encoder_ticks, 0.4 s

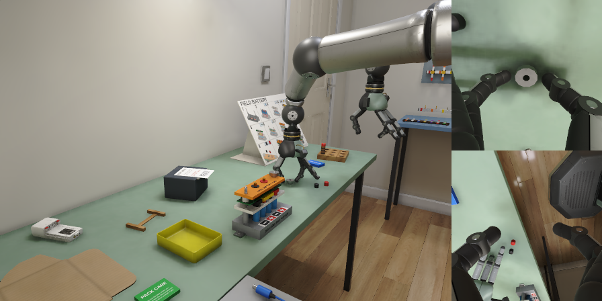R joints 112 35 -116 121 -70 8 -6, 448 -161 176, 0 -1 -100, -100 1 0, 62, tips 0 -41 138, 23 102 129, 0 39 140, -23 101 131. L joints 84 8 -111 61 -68 6 26, 608 76 20, -1 1 -100, 48 88 0, 37, tips 0 28 145, 23 -96 135, 0 -27 146, -23 -102 129. Torso joints 746. Base. Camera -48 949 428, 73 -63 -27, -66 -75 -1
3322,2448,723,3423,1253,2141,1979,62,0,-41,138,23,102,129,0,39,140,-23,101,131,3008,2144,781,2741,1272,2112,2343,37,0,28,145,23,-96,135,0,-27,146,-23,-102,129,746,0,0,2048

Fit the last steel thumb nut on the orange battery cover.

3322,2448,723,3423,1253,2141,1979,62,0,-41,138,23,102,129,0,39,140,-23,103,128,3008,2146,781,2743,1272,2111,2343,30,0,23,145,23,-103,129,0,-22,146,-23,-102,129,746,0,0,2048
